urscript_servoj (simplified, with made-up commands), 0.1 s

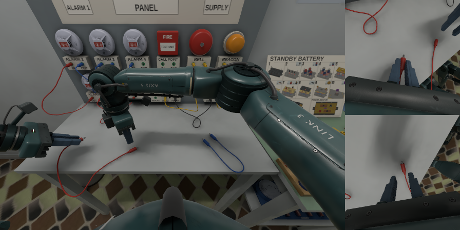R joints 99 -13 -92 72 -80 89 141, 388 158 83, -1 0 -100, -83 -56 1, 28. L joints 48 108 -62 126 -57 35 -43, 378 342 75, 49 -50 -71, -71 -71 1, 11. Torso joints 254. Base. Head 0 40. Camera 114 0 412, 77 0 -64, 0 -100 0
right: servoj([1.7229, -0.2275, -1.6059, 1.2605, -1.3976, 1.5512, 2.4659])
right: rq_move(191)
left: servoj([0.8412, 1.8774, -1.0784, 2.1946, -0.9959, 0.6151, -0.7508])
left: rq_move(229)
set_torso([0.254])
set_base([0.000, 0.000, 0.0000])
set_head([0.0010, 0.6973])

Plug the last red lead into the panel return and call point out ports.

right: servoj([1.7226, -0.2260, -1.6059, 1.2623, -1.3982, 1.5497, 2.4691])
left: servoj([0.8413, 1.8770, -1.0779, 2.1949, -0.9959, 0.6162, -0.7524])
left: rq_move(255)
